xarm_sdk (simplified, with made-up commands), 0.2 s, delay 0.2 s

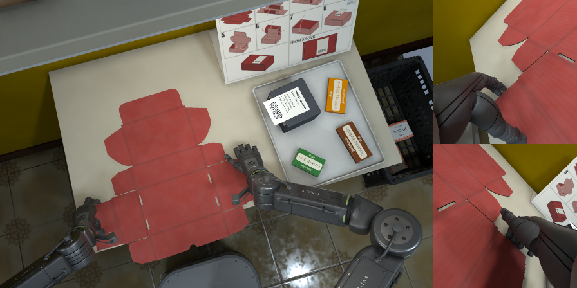R 506 -240 -1, 1 0 -100, 100 4 1, 0, tips 54 81 67, 19 67 88, 4 70 93, -11 66 89, -27 58 76. L 477 206 17, -11 -1 -99, -99 -4 11, 76, tips 13 5 104, 20 -84 105, 5 -83 105, -9 -33 55, -18 -33 50. Base. Camera 381 -119 1052, 20 -6 -98, -28 -96 0
right.set_servo_cartesian([505.8, -240.3, -0.9, 179.2, 0.2, 92.3])
right.set_gripper_position(0)
right.move_thumb(54.1, 80.7, 66.8)
right.move_index(19.3, 67.4, 88.0)
right.move_middle(4.0, 70.2, 93.4)
right.move_ring(-11.3, 65.7, 88.8)
right.move_little(-26.7, 57.8, 76.3)
left.set_servo_cartesian([477.4, 206.2, 16.9, 173.6, -0.1, -87.7])
left.set_gripper_position(801)
left.move_thumb(13.0, 5.1, 104.4)
left.move_index(19.7, -83.8, 105.2)
left.move_middle(4.8, -83.1, 105.2)
left.move_ring(-8.5, -33.4, 55.5)
left.move_little(-18.1, -32.6, 50.0)
base.move(0.0, 0.0, 0.0)

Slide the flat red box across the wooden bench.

right.set_servo_cartesian([458.0, -241.7, -1.7, 179.6, -0.2, 90.1])
right.move_thumb(54.2, 80.7, 66.8)
right.move_index(19.2, 67.9, 87.8)
right.move_middle(4.1, 70.2, 93.7)
right.move_ring(-11.4, 65.5, 88.8)
left.set_servo_cartesian([445.6, 205.5, 15.4, 172.9, 0.0, -89.7])
left.set_gripper_position(794)
left.move_thumb(12.8, 4.5, 104.6)
left.move_index(19.8, -82.9, 105.3)
left.move_middle(4.6, -80.8, 105.5)
left.move_ring(-8.6, -33.5, 55.4)
left.move_little(-17.9, -32.6, 49.9)
base.move(0.1, 0.0, 0.0)
